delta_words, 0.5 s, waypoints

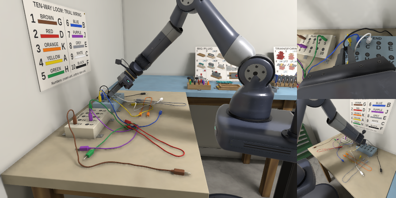R -187 263 870, -72 66 -20, -26 1 97, 11. Base. Camera 349, 0 32 95, 100 1 0

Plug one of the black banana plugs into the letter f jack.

R down 8 tipaway 0 close 11 B500500500
